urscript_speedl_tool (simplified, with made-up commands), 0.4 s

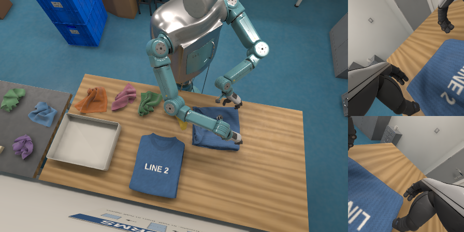R 321 1087 276, -5 100 1, 98 5 -21, 60, tips 15 9 124, 22 84 125, 4 84 125. L 347 1087 498, -4 100 1, -97 -4 25, 59, tips 15 -10 125, 21 -84 125, 4 -84 125. Base. Camera 1982, -1 93 37, 100 1 0

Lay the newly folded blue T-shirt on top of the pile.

right: speedl(in_tool([0.006, 0.121, 0.046, 0.07, 0.01, -0.09]), a=5)
right: rq_move(95)
right: set_thumb([0.000, 0.000, 0.000])
right: set_index([0.000, 0.000, 0.000])
right: set_middle([0.000, 0.000, 0.000])
left: speedl(in_tool([-0.014, -0.111, 0.045, -0.07, 0.01, -0.20]), a=5)
left: rq_move(96)
left: set_thumb([0.000, 0.000, 0.000])
left: set_index([0.000, 0.000, 0.000])
left: set_middle([0.000, 0.000, 0.000])
set_base([0.000, 0.000, 0.000])
